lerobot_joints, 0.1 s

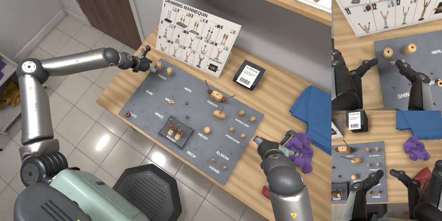R joints 136 64 -120 113 -72 0 -132, 586 -357 266, 51 1 -86, -1 -100 -1, 13, tips 0 -16 144, 23 102 129, 0 15 146, -23 99 132. L joints 109 49 -124 94 -38 -7 -152, 710 288 102, 57 -15 -81, -26 -97 -1, 40, tips 0 30 145, 23 -101 131, 0 -28 147, -23 -101 131. Torso joints 650. Base. Camera 304 -163 1049, 22 25 -94, 55 -83 -9
{"right_j1.pos": 136.1, "right_j2.pos": 63.5, "right_j3.pos": -119.9, "right_j4.pos": 113.0, "right_j5.pos": -72.3, "right_j6.pos": 0.2, "right_j7.pos": -131.5, "right_grip.pos": 11, "right_thumb_x.pos": 0.0, "right_thumb_y.pos": -16.4, "right_thumb_z.pos": 144.4, "right_index_x.pos": 23.0, "right_index_y.pos": 102.5, "right_index_z.pos": 129.2, "right_middle_x.pos": 0.0, "right_middle_y.pos": 14.6, "right_middle_z.pos": 146.2, "right_ring_x.pos": -23.0, "right_ring_y.pos": 98.9, "right_ring_z.pos": 132.4, "left_j1.pos": 108.7, "left_j2.pos": 49.3, "left_j3.pos": -123.9, "left_j4.pos": 93.6, "left_j5.pos": -38.4, "left_j6.pos": -6.8, "left_j7.pos": -151.5, "left_grip.pos": 31, "left_thumb_x.pos": 0.0, "left_thumb_y.pos": 29.6, "left_thumb_z.pos": 144.7, "left_index_x.pos": 23.0, "left_index_y.pos": -100.9, "left_index_z.pos": 130.8, "left_middle_x.pos": 0.0, "left_middle_y.pos": -27.7, "left_middle_z.pos": 146.8, "left_ring_x.pos": -23.0, "left_ring_y.pos": -100.9, "left_ring_z.pos": 130.8, "t1.pos": 650.0, "forward.pos": 0.0, "left.pos": 0.0, "turn_left.pos": 0.0}

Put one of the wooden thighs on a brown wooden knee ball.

{"right_j1.pos": 136.1, "right_j2.pos": 63.5, "right_j3.pos": -119.9, "right_j4.pos": 113.0, "right_j5.pos": -72.3, "right_j6.pos": 0.2, "right_j7.pos": -131.6, "right_grip.pos": 11, "right_thumb_x.pos": 0.0, "right_thumb_y.pos": -16.6, "right_thumb_z.pos": 144.3, "right_index_x.pos": 23.0, "right_index_y.pos": 102.7, "right_index_z.pos": 129.7, "right_middle_x.pos": 0.0, "right_middle_y.pos": 14.7, "right_middle_z.pos": 146.2, "right_ring_x.pos": -23.0, "right_ring_y.pos": 102.0, "right_ring_z.pos": 129.5, "left_j1.pos": 107.9, "left_j2.pos": 48.3, "left_j3.pos": -123.8, "left_j4.pos": 92.4, "left_j5.pos": -37.9, "left_j6.pos": -6.7, "left_j7.pos": -151.5, "left_grip.pos": 32, "left_thumb_x.pos": 0.0, "left_thumb_y.pos": 30.4, "left_thumb_z.pos": 144.5, "left_index_x.pos": 23.0, "left_index_y.pos": -102.8, "left_index_z.pos": 129.0, "left_middle_x.pos": 0.0, "left_middle_y.pos": -27.6, "left_middle_z.pos": 146.7, "left_ring_x.pos": -23.0, "left_ring_y.pos": -103.2, "left_ring_z.pos": 128.6, "t1.pos": 650.0, "forward.pos": 0.2, "left.pos": 0.0, "turn_left.pos": 0.0}
